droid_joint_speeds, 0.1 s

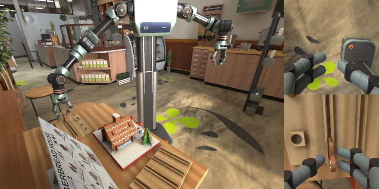R joints -7 51 48 62 -55 25, 279 -685 70, 4 -7 -100, 48 -87 8, 20, tips 0 -19 145, 12 17 146, -12 17 146. L joints -13 71 128 67 -91 125, 351 379 332, 0 0 -100, -1 -100 0, 17, tips 0 18 146, 12 -17 147, -12 -17 146. Torso joints 891. Base. Camera 1146 -394 546, -88 24 -42, 27 96 -2

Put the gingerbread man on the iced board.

[0.00, 0.00, 0.00, 0.00, 0.00, 0.00, 0.89, 0.000, 0.043, -0.014, 0.000, -0.039, -0.013, 0.000, -0.033, -0.014, 0.01, -0.01, 0.00, -0.01, -0.01, 0.00, 0.86, 0.000, 0.000, 0.000, 0.000, 0.000, 0.000, 0.000, 0.000, 0.000, 0.000, 0.000, 0.000, 0.00]
